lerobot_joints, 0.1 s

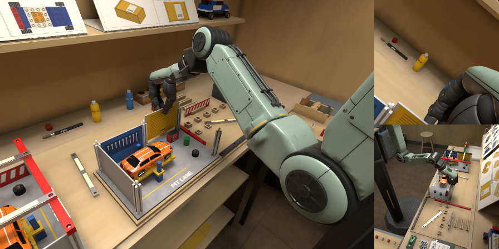R joints 63 2 111 13 -75 -20, 366 -420 952, 4 -5 -100, 74 -67 7, 0, tips 19 44 148, 31 64 150, 8 63 150, -14 51 69. Torso joints 763. Base. Camera 326 148 1292, -6 -82 -57, -100 2 8
{"j1.pos": 63.2, "j2.pos": 2.1, "j3.pos": 111.4, "j4.pos": 13.5, "j5.pos": -74.9, "j6.pos": -19.7, "grip.pos": 0, "thumb_x.pos": 18.8, "thumb_y.pos": 44.4, "thumb_z.pos": 148.2, "index_x.pos": 30.9, "index_y.pos": 64.2, "index_z.pos": 149.9, "middle_x.pos": 8.3, "middle_y.pos": 62.9, "middle_z.pos": 150.0, "ring_x.pos": -13.9, "ring_y.pos": 51.2, "ring_z.pos": 68.7, "t1.pos": 762.6, "forward.pos": 0.0, "left.pos": 0.0, "turn_left.pos": 0.0}

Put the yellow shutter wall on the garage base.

{"j1.pos": 63.2, "j2.pos": 1.1, "j3.pos": 109.1, "j4.pos": 13.7, "j5.pos": -71.5, "j6.pos": -20.6, "grip.pos": 0, "thumb_x.pos": 17.8, "thumb_y.pos": 47.5, "thumb_z.pos": 147.1, "index_x.pos": 30.9, "index_y.pos": 63.2, "index_z.pos": 149.9, "middle_x.pos": 8.0, "middle_y.pos": 61.0, "middle_z.pos": 148.7, "ring_x.pos": -13.9, "ring_y.pos": 50.2, "ring_z.pos": 70.6, "t1.pos": 762.6, "forward.pos": 0.0, "left.pos": 0.0, "turn_left.pos": 0.0}
